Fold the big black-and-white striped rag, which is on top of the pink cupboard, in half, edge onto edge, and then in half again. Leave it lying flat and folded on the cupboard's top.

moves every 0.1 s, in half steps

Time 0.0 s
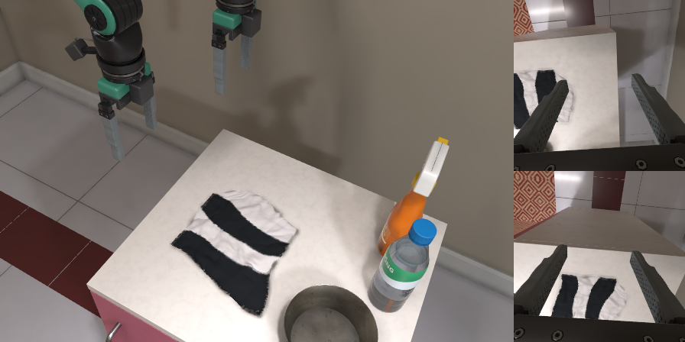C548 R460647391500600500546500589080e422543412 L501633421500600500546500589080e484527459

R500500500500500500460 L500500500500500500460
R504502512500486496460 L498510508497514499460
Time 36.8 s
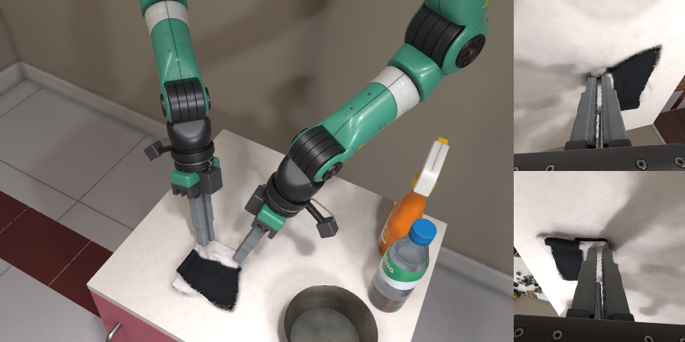C548 R493673359514591461556525579007e468583432 L508673352461591488469474408008e574583388

R491422500463500520540 L504422494462500518540
R486408494457500521538 L504408485458500523538
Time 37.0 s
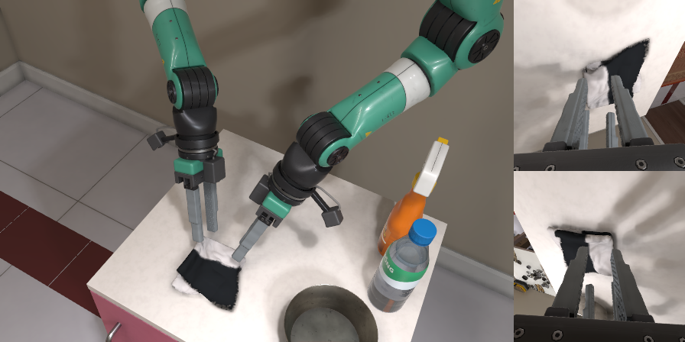C548 R493668360509588453554535577036e465582436 L508668352457588479470464411037e580581390

R484404490455500522540 L502404481456500524539
R482412486456500519500 L501414479458500523500
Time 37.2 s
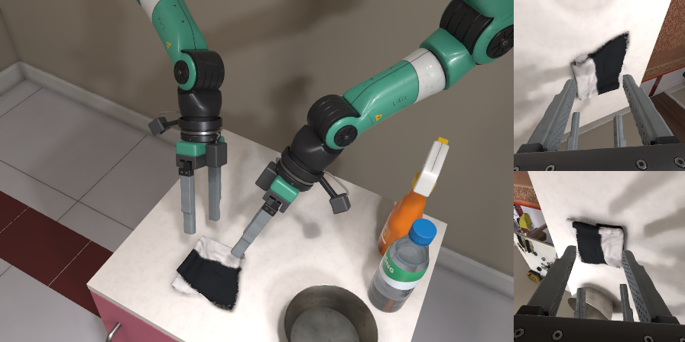C548 R492663359505584446552544573058e460581439 L509663351453584472472456415058e587579390

R486426485460500517500 L498426481461500521500
R489450487470500512500 L496450487472500516500
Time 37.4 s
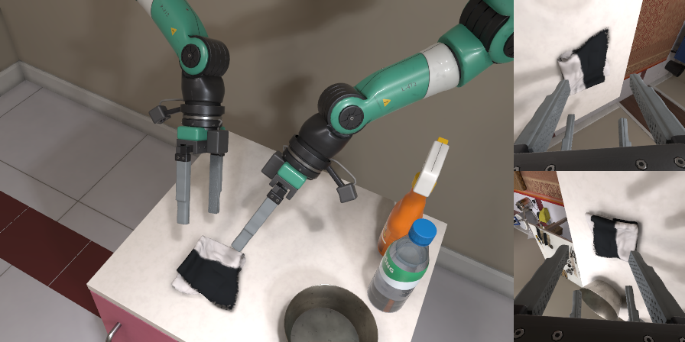C548 R491656359501577437549555568076e456580441 L509656350449577463475445421076e592577388

hold
hold
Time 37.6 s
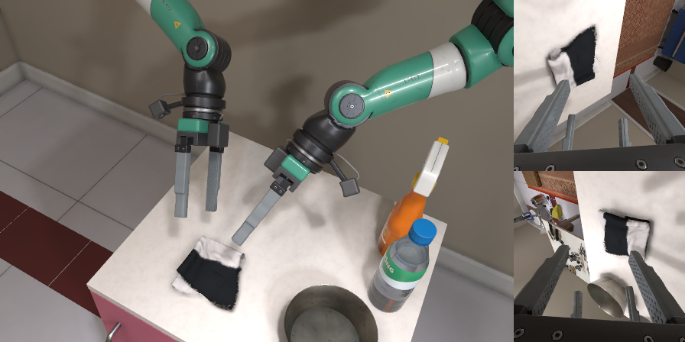C548 R490652358499572430547562563076e454580440 L509652349445572457477438425076e594577386

hold
hold
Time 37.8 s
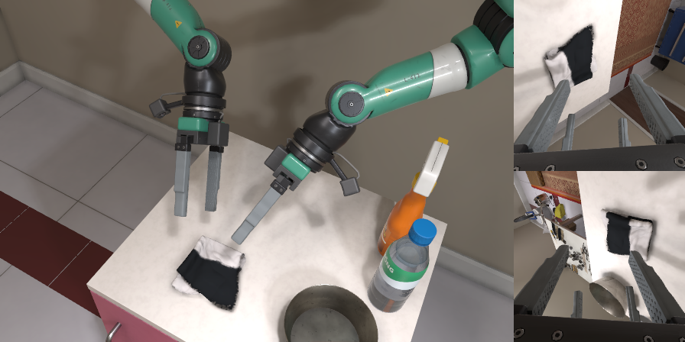C548 R490651357498571429547563562076e454579440 L508651349445570456478436426076e595577386

hold
hold
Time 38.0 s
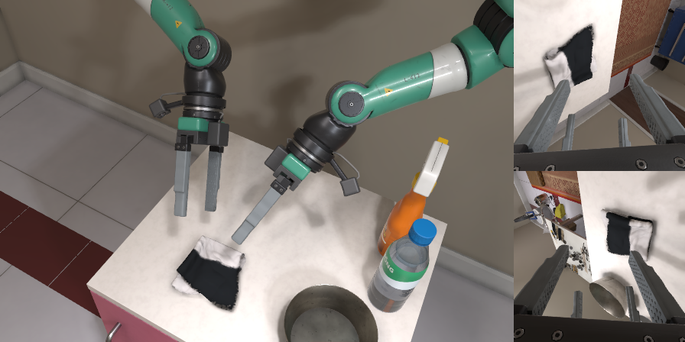C548 R490651357498570429547563562076e454579440 L508651349445570455478436426076e595577386

hold
hold
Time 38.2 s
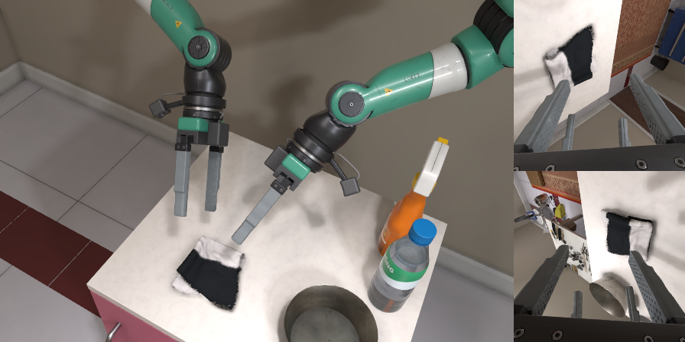C548 R490651357498570429547563562076e454580440 L508651349445570455478436426076e595577386

hold
hold
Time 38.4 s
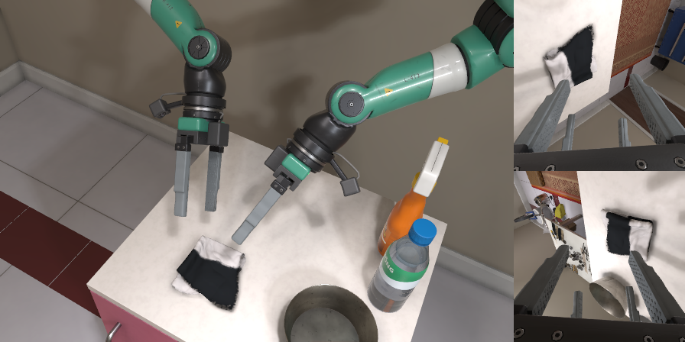C548 R490651357498571429547563562076e454580440 L508651349445570455478436426076e595577386

hold
hold
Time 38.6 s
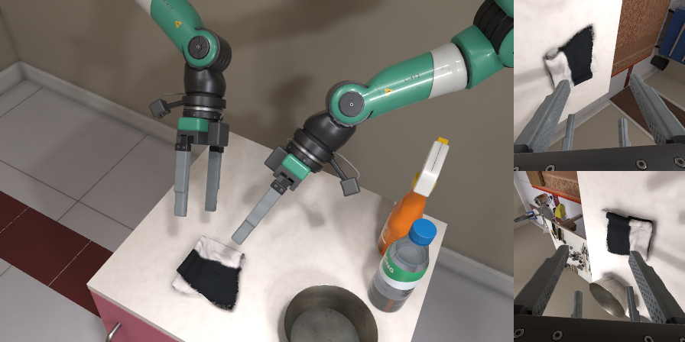C548 R490651357498571429547563562076e454580440 L508651349445570455478436426076e595577386

done
